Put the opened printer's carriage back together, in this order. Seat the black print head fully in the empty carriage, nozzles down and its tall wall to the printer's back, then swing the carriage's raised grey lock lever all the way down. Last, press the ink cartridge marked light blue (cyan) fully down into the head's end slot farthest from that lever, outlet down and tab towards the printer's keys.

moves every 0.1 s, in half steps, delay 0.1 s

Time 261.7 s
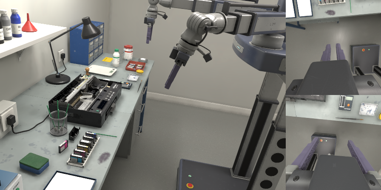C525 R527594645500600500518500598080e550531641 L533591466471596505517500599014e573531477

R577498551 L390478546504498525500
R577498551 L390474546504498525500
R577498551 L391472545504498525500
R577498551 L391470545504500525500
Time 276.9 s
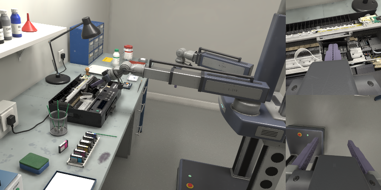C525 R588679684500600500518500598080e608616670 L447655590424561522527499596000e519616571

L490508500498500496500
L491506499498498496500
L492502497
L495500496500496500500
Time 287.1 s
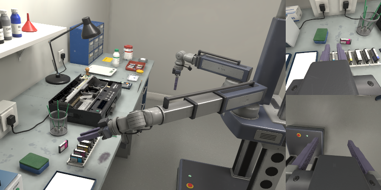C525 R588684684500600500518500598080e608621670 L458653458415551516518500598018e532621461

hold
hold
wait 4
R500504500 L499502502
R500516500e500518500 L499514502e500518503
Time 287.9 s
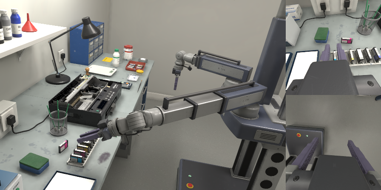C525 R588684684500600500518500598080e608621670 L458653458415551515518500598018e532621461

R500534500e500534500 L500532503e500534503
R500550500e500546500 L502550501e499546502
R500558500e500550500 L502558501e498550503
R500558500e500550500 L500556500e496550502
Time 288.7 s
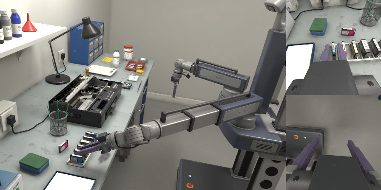C525 R588699684500600500518500598080e608636670 L458669458415551515518500598018e532636462

hold
hold
hold
L496504502500500497500
L492512501497498493500
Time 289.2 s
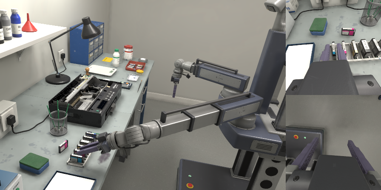C525 R588699684500600500518500598080e608636670 L458668458415551515518500598018e532636462

L486520502498498489500
L482524504498500486500
L482524504498500486500
L485520504497500488500
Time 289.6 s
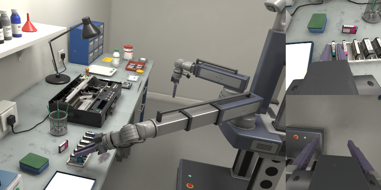C525 R588699684500600500518500598080e608636670 L455672458419557514517500598018e527636462

L490514500499500492500
L494508501499500494500
L497502500
hold
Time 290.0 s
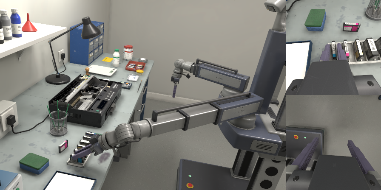C525 R588699684500600500518500598080e608636670 L453675458423562513517500599018e523636462

hold
L500498500500500500482
hold
hold
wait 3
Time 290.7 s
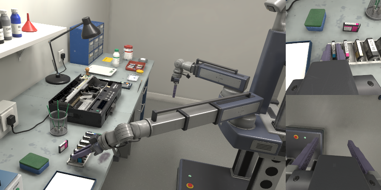C525 R588699684500600500518500598080e608636670 L453675458423562513517500599009e523636463

hold
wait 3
R500494500 L502494501
R500482500e500484500 L502482501e502484501
R500466500e500466500 L502464501e500466500
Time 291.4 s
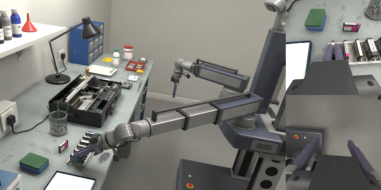C525 R588698684500600500518500598080e608635669 L453674458423562513517500599007e523635463

R500448500e500456500 L500448500e503456500
R500436500e500450500 L500436500e504450501
R500436500e500450500 L500436500e504450501
R502436501e500450500 L500438503e504450501
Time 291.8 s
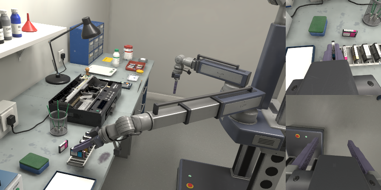C525 R588690684500600500518500598080e608628669 L453666458422561514517500599007e523628463

R502436501e500450500 L502440501e502450501
R502442501e500452500 L500448500e499452502
R499456502e500458500 L500462500e494458501
hold
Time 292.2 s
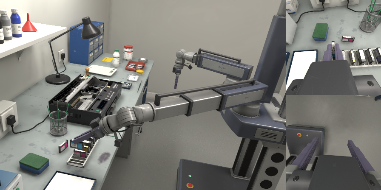C525 R588679684500600500518500598080e608616669 L453655458422561513517500599007e523616463

hold
hold
L499494512500500503500
L500488524501500506500
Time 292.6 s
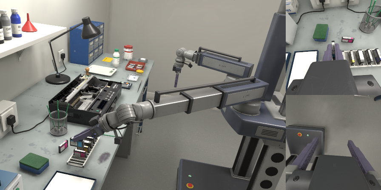C525 R588678684500600500518500598080e608615670 L453654458423562513517500599007e523615463

L499480546500500510500
L496472564502500514500
L494464587503500517500
L492462603503500520500
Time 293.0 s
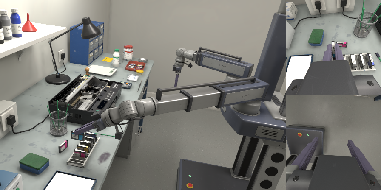C525 R588678684500600500518500598080e608616670 L452650470418555514517500599007e526616473

L493464616503500517500
L492470617502500514500
L492480620503500510500
L492486620501500506500
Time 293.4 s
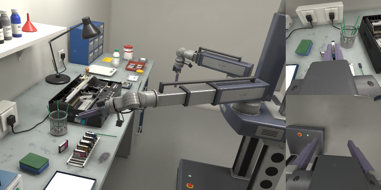C525 R588678684500600500518500598080e608616670 L450645490413547515517500599007e528616488

L491492622
L491496622
L493498623
L493498623
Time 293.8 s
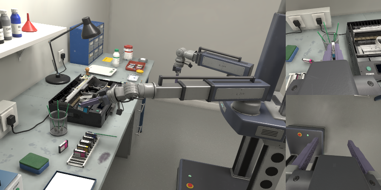C525 R588678684500600500518500598080e608616670 L449644513412545515516500599007e528616508

L491498622
L491498622
L491500622
L493500623
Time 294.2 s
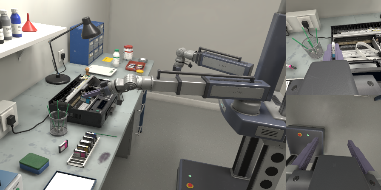C525 R588678684500600500518500598080e608616670 L447644537412545515516500599007e527615528

L491502622500500497500
L492504620
L493506616501500496500
L494506607501502496500
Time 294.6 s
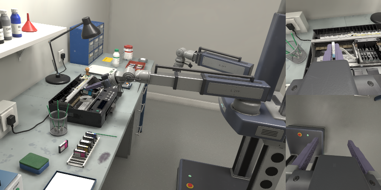C525 R588678684500600500518500598080e608616670 L445645564413547514516500599007e525615553

L495510593499502494500
R501498498 L495512578499500492500
L497512559499500492500
L498512540500500493500
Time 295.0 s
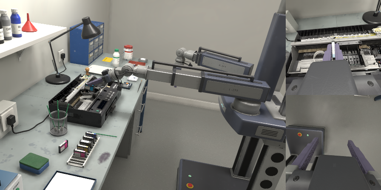C525 R588678684500600500518500598080e608616669 L444648580415551514516500599007e522615566

L500508524499500494500
L499506514
L500502507500500497500
hold
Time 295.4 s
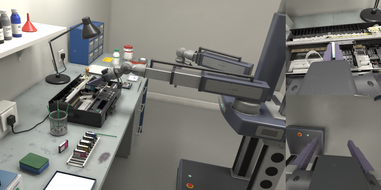C525 R588678684500600500518500598080e608616669 L444649583417553514516500599007e521615569

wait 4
L502498497
hold
hold
hold
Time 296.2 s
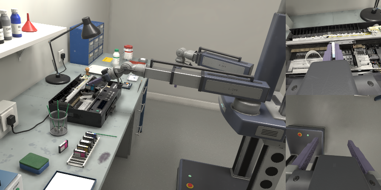C525 R588678684500600500518500598080e608616669 L444649583417554514516500599007e521616569

L498500499
L498506499500500497500
L497512498499500492500
L496518499498500489500
L496518499498500489500
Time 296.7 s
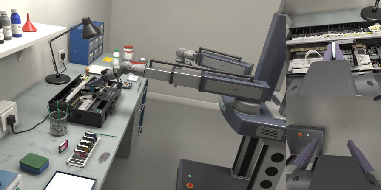C525 R588678684500600500518500598080e608616669 L444651583418556514516500599007e520615569

L496516499498500489500
L498510496
L499506494
hold
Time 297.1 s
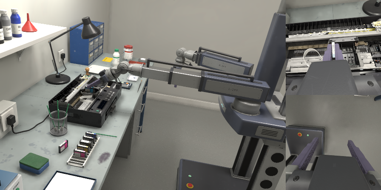C525 R588678684500600500518500598080e608616669 L443654583422561513516500599007e516615569

L499500494
L499498494500500500500
hold
L501498498
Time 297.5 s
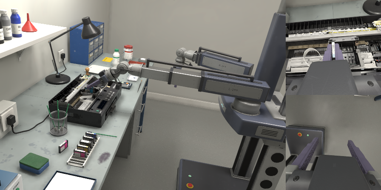C525 R588678684500600500518500598080e608616669 L443654582422562513517500599007e516616569

hold
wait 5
R500502500 L500502500
R500512500e500514500 L500512500e500514503
R500522500e500524500 L500524500e500524503
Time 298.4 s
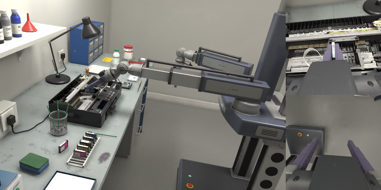C525 R588679684500600500518500598080e608616670 L443655582422562513517500599007e516616569

R500524500e500526500 L502524501e500526503
L502514501
R500504500
L500510500
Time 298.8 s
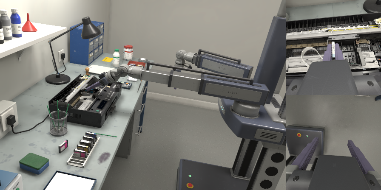C525 R588682684500600500518500598080e608620670 L443657582421560513517500599007e516620569

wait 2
R498500499
R498494499 L500504500
R498486499e500488500 L500496500e496488502
R498484499e500486500 L500494500e496486502
hold
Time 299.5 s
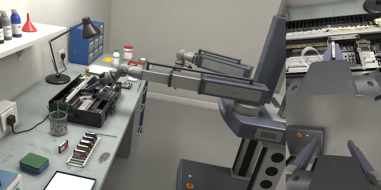C525 R588681684500600500518500598080e608619669 L443657582422561513517500599007e516619569

hold
hold
L503494500500500503510
L503494500500500503509
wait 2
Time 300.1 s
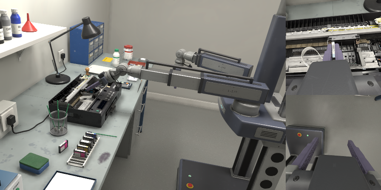C525 R588681684500600500518500598080e608618669 L443657582423562513517500599007e516618569

hold
L501500498500500500500
L501496498
L504492498499500504500
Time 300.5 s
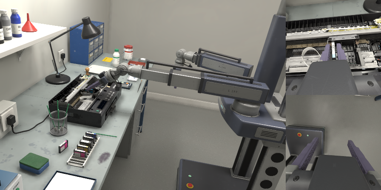C525 R588680684500600500518500598080e608618669 L443656582422562513517500599017e516618569

R500498500 L512484497501500508513
L525474496502500514500
L545468493503500517500
L564464490503500517500
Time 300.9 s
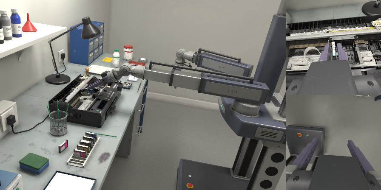C525 R588680684500600500518500598080e608618670 L446653582419556514517500599025e520618568

L578466487503500517500
L582468485504500515500
L572474485503500512500
L553480489501500508500
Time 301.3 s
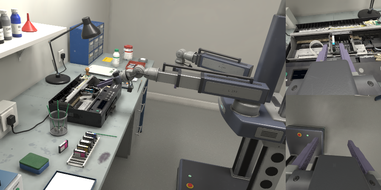C525 R588680684500600500518500598080e608618670 L461647579413547515517500599030e537618565

L531488495501500506500
L513494499
hold
hold
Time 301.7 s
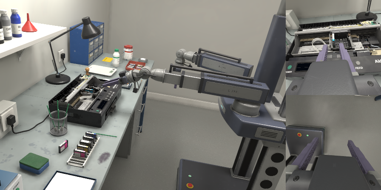C525 R588680684500600500518500598080e608618670 L466645578412544515517500599030e546618564

hold
L501498498
hold
L500498497
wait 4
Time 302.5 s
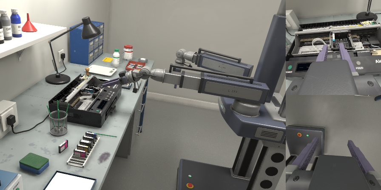C525 R588680684500600500518500598080e608618670 L466645578411544515517500599030e546618563

hold
hold
hold
hold
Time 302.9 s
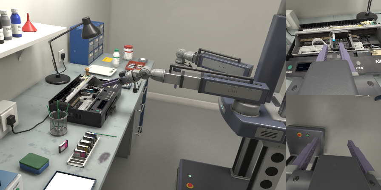C525 R588680684500600500518500598080e608618670 L466645578411544515517500599030e546618563

hold
hold
hold
hold
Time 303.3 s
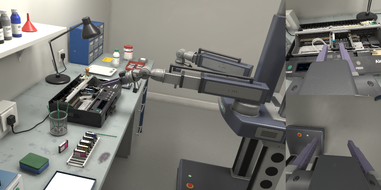C525 R588680684500600500518500598080e608618670 L466645578411544515517500599030e546618563

done
